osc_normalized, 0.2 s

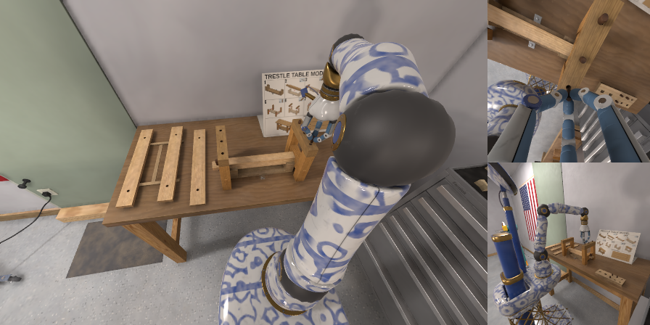R 424 -158 235, 0 -1 -100, -12 -99 1, 6, tips 0 -11 146, 10 5 147, -10 5 147. Base. Camera 15 140 642, 63 -9 -77, -14 -99 0

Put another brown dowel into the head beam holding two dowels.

[0.000, 0.001, -0.029, 0.000, 0.000, 0.000, 1.00, 0.000, 0.000, 0.000, 0.000, 0.000, 0.000, 0.000, 0.000, 0.000, 0.000, 0.000, 0.000]
